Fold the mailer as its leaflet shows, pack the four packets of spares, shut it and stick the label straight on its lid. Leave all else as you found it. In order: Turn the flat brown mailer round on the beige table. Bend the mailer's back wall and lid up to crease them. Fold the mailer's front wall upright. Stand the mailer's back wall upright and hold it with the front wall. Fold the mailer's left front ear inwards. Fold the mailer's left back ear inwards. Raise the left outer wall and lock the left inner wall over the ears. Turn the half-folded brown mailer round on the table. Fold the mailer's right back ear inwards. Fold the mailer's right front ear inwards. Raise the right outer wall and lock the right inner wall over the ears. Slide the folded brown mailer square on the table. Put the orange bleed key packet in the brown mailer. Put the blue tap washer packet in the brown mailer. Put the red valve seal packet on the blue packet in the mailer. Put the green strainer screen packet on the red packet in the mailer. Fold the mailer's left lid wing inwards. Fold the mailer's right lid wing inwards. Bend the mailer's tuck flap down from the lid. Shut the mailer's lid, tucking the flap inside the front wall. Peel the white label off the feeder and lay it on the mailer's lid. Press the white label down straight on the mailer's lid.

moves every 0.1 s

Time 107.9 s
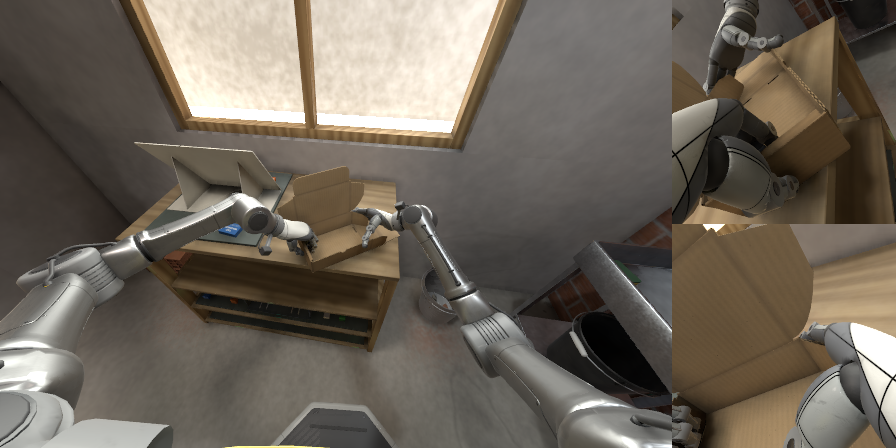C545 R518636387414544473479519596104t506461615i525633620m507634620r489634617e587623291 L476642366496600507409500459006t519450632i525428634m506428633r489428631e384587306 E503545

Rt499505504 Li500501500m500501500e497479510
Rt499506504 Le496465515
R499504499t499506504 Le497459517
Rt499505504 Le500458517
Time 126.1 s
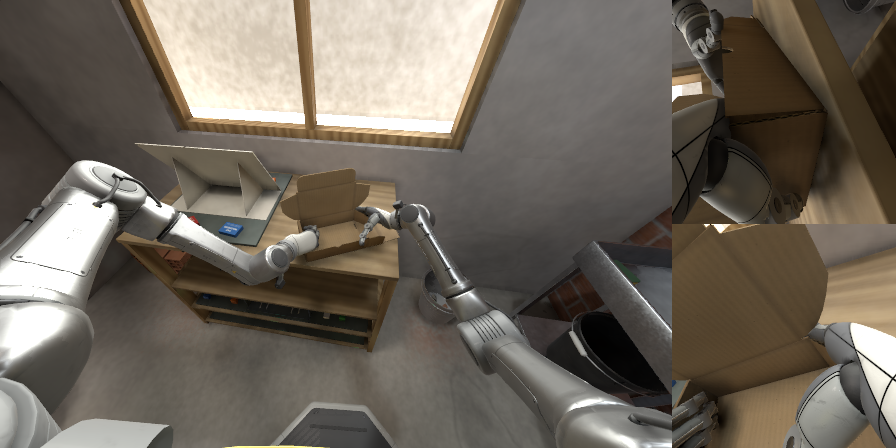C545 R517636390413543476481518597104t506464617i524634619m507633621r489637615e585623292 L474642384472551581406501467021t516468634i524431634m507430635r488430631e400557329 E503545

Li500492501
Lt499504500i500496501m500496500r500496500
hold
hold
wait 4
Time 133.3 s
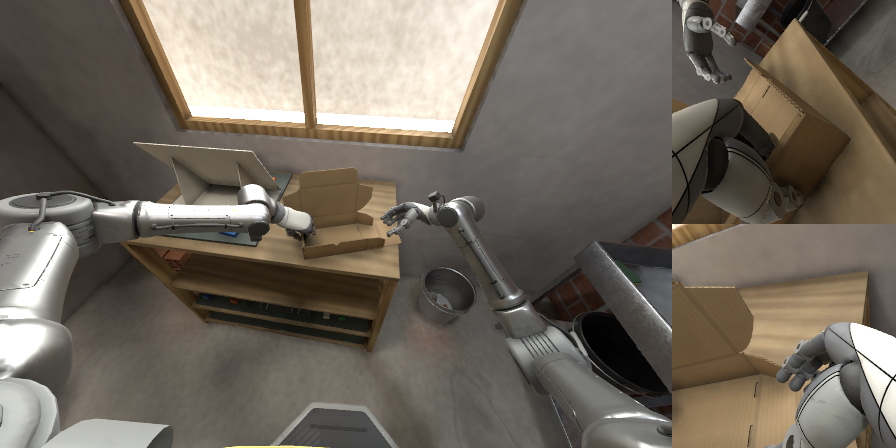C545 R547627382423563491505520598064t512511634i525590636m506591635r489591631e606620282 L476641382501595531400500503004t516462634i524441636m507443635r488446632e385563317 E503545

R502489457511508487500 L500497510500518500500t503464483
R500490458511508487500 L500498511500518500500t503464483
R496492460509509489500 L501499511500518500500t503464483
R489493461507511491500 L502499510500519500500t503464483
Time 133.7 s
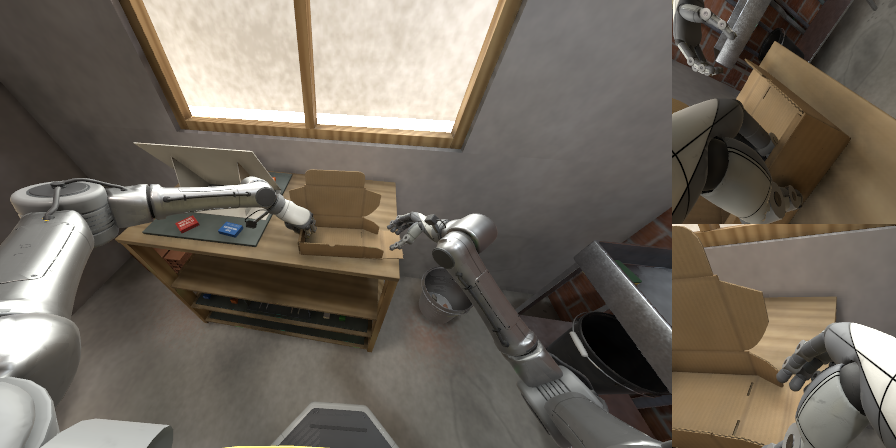C545 R547624366436576511520503598063t512511634i525590636m506591635r489591631e608627266 L476641387509595530404500528004t517462634i524441636m507443635r488446632e391560322 E503545

R481496464504514494500 L503499510500519501500t503464483
R473498466502516497500 L505499511500520501500t502464483
R468500467500517499500 L506500511500520500500t502464483
R466501468499517500500 L507500511500520500500t502464483e534509516
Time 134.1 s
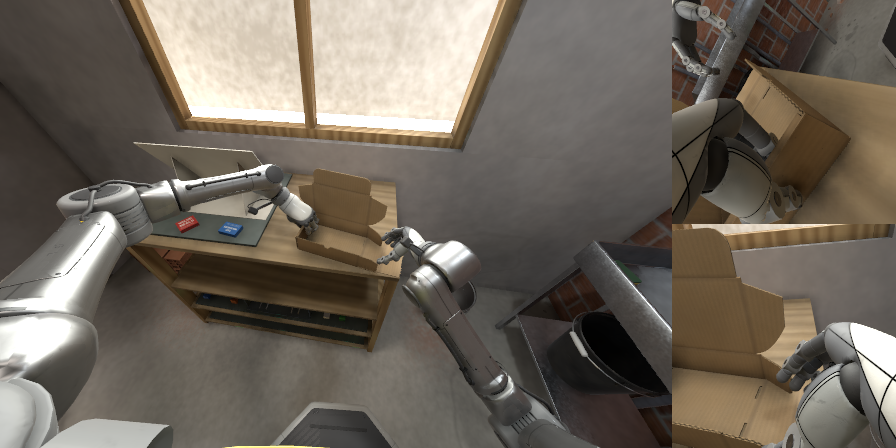C545 R537623353444578527543499590063t512511634i525590636m506591635r489591631e593637256 L478641391517595526416500554004t517462634i524441636m507443635r488446632e400565327 E503545

R467501469499516501500e454515485 L506501511500518501500t502464483e536505516
R470500472500515500500e469509492 L506502510500514501500t502464483e534504514
R478500478500512500500e480505497 L505503507500509500500t502464483
R488500488 Lt502464483
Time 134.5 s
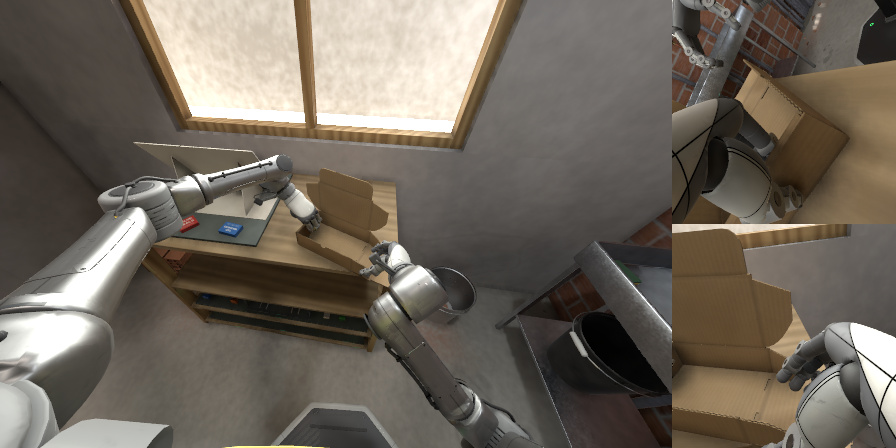C545 R528623344449577538559499581063t512511634i525590636m506591635r489591631e579642251 L481642395521595523426500568004t517462634i524441636m507443635r488447632e412567332 E503545

Lt502464483m499507497
Lt502464483r500507497
R500500500 Lt501465483
Lt501464483
Lt501464483i497522489
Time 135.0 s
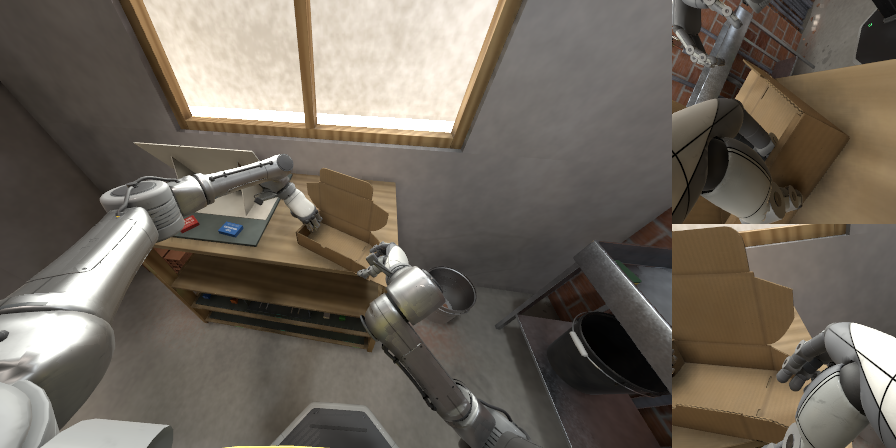C545 R526623343449577538559500580063t512511634i525590636m506591635r489591631e578642251 L481642395522595523427500568003t516462634i524441636m506443635r488447632e413567332 E503545

R500501500 Lt501464483
Lt501465483
Lt501465483i496522490
Lt500465483
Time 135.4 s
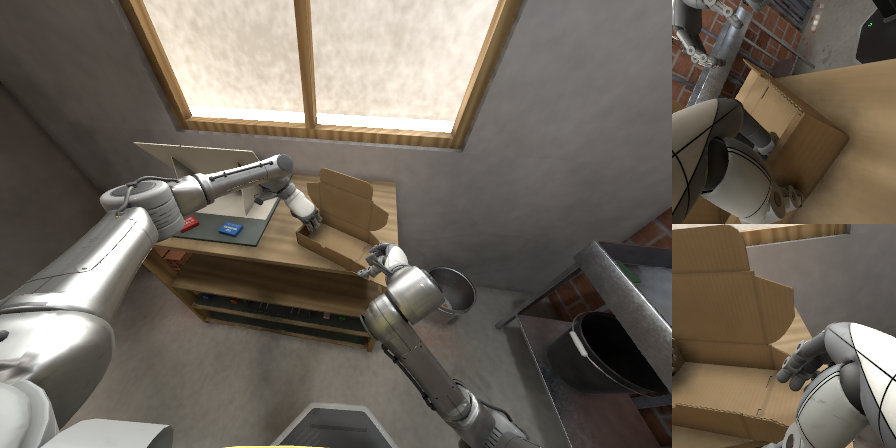C545 R526624344449578538559500580063t512511634i525590636m506591635r489591631e578642251 L481642395522595523427500568004t517462634i526441636m506443635r488447632e413567332 E503545

Lt500465483
Lt500465483i495521490
L500500499500502501500t500464483
R501500498500501500500 L501499499500505501500t500465483r501507496
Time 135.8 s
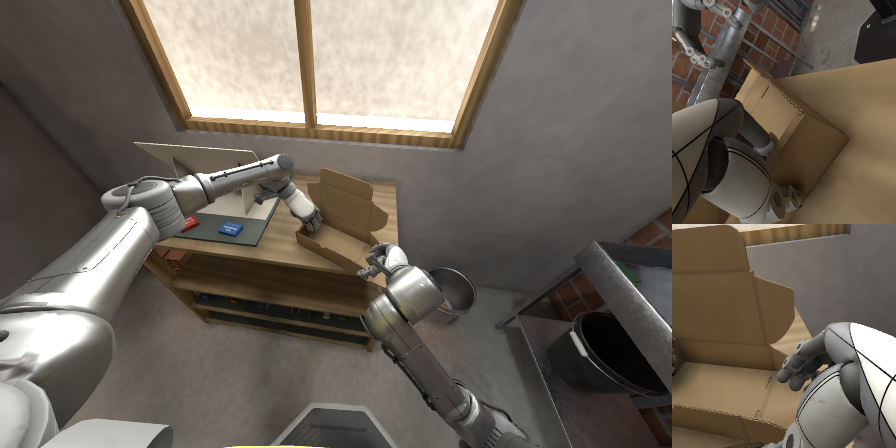C545 R526624343449578538559500580063t512511634i525590636m506591635r489591631e578642251 L481642395522595522428500570004t517462634i523441636m506443635r488447632e413567332 E503545

L502499498500506500500t500465483i497523489
R501499498 L502499498500505500500t500465483
R500499497e504498503 L501499498501505500500t499465483
Re508497505 L501500498501505500500t499465484i496522490
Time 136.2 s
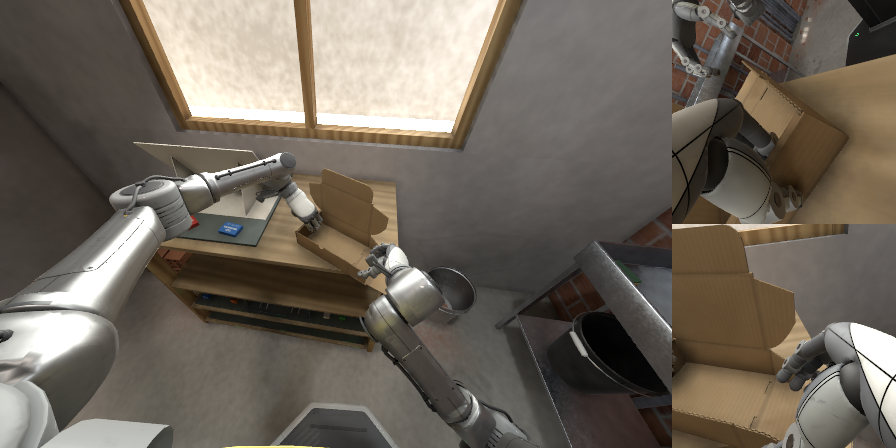C545 R526624343450578538560500580063t512511634i525590636m506591635r489591631e578642250 L481642395524595521434500575004t516462634i525441636m506444635r488447631e416567333 E503545

Lt499465484
R500499499 L500501499500502501500t499465483
Lt499464483i494520491m500506497
Lt499464483
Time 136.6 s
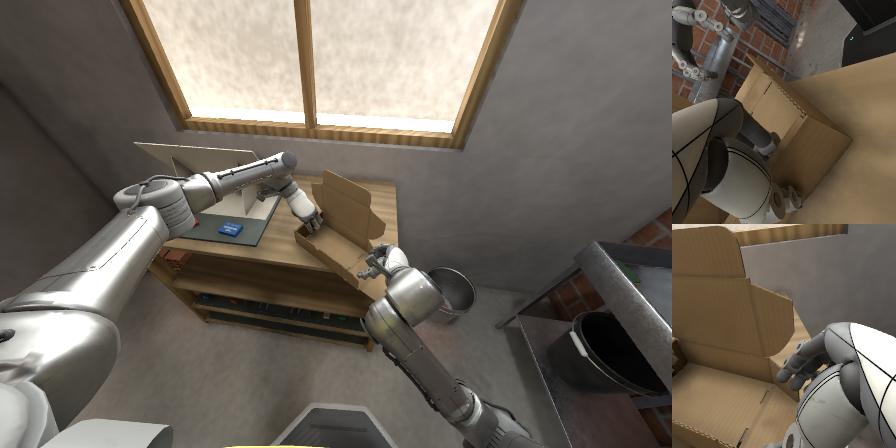C545 R526624343450578538560500580063t512511634i525590636m506591635r489591631e580642251 L481642395524595520436500577004t516462634i524442636m506443635r488446632e417567334 E503545

L500501499500499500500t499469487i496517493m500505498r501506497
L500500499500494500500t499487496i500508497m500502499r500503499
L500500498500487500500t500501500i501500500m499500500r499500500
L500500498500485501500i500499500m500499500r500499500
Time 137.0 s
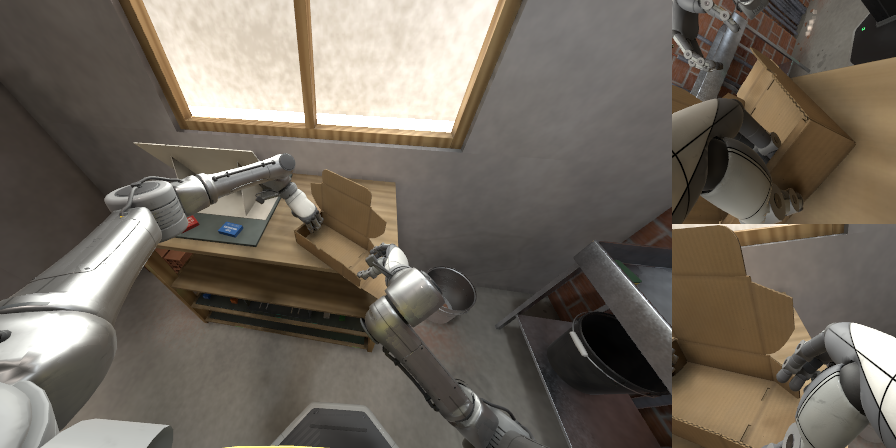C545 R526624343450578538560500580063t512511634i525590636m506591635r489591631e580642251 L481642395522595522430500571006t516464635i525442636m506443635r488445632e414567333 E503545

L501499497499487502500t500500499
L502499497499492504500i501498500m500499500r501500499
L503498497499496505500t500500499i501497500m500498500r500499499
L503498496498498506500t500503500i500493500m500493500r500492500
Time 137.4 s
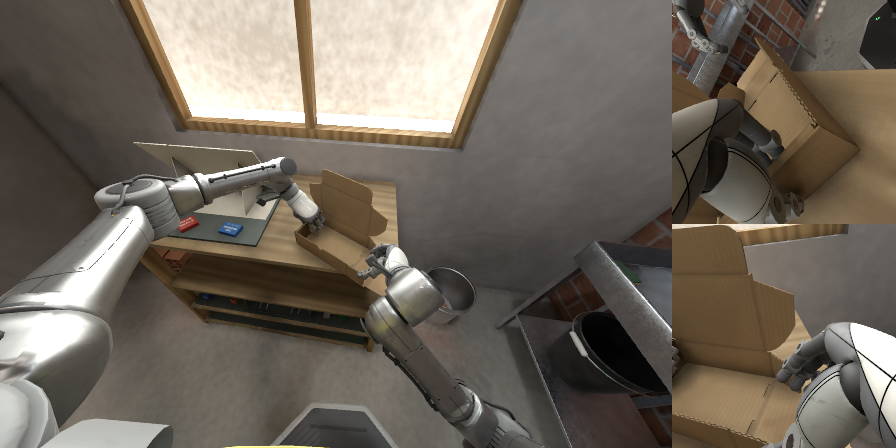C545 R526624343450578538560500580063t512511634i525590636m506591635r489591631e580642251 L482642394513596523421496562011t516467634i527439636m506441635r488443631e411566332 E503545

L503497495498499506500t499506500i499490500m500489500r500486500e510493506
L503498495498499506500t499508500i499489499m500488500r500484500e511491507
L504498496498499506500t499508500i499489499m500488500r500490499e511493505
L504498496498499506500t499509500i499490500m500489500r500489500
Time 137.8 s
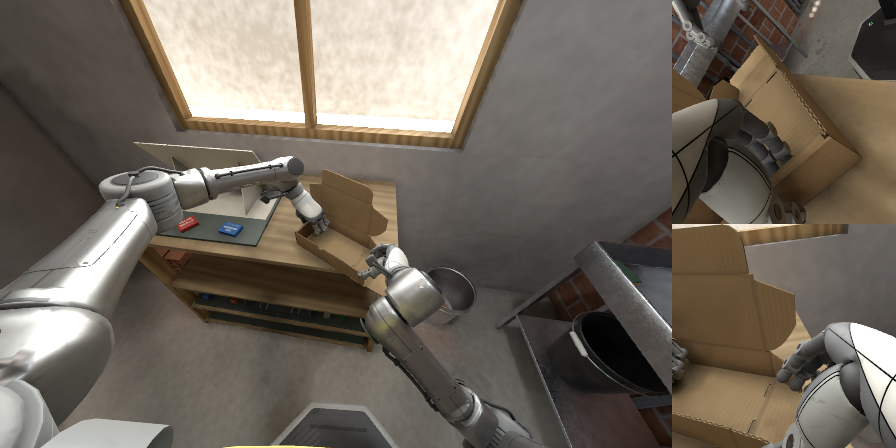C545 R526624343450578538560500580063t512511634i525590636m506591635r489591631e580642251 L483641393505598520421492561031t514475634i526427635m506427635r488427631e414562334 E503545

L504498497498500506500t498510500i499490500m500489500r501489500
L504499497498500506500t498510500i500490500m500489500r501488500
L504499497498500506500t498510500i500489500m500489500r500489500
L504498497498500506500t498510500i500489500m500489500r500489500
